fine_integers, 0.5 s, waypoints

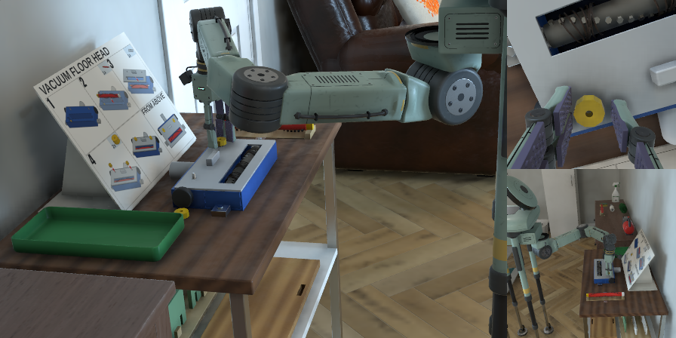R 704 -96 68, 0 0 -100, 32 95 0, 36. Base. Camera 123 1524 696, 28 -88 -38, -96 -27 -8
70405,-9628,6804,5066,31000,-6,3625,0,0,0

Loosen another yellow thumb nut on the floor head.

70405,-9628,6904,5066,31000,-6,27,4,-12,1
